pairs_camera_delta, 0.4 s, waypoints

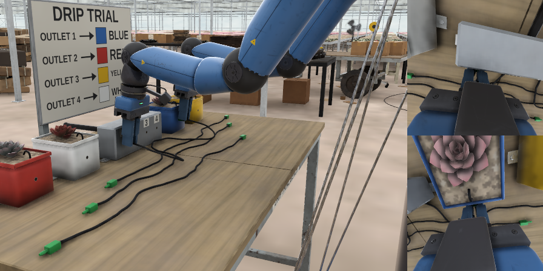R -66 -67 1392, -13 94 30, 40 -23 89, 12. L -198 13 1101, -13 94 30, 40 -23 89, 12. Base. Camera 1144, 1 -97 -25

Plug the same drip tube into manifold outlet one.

R: position x=+1 y=+0 z=+0 grip=+13 | L: position x=+1 y=+1 z=-1 grip=+13 | base forward=-1 left=+0 turn_left=+0.0
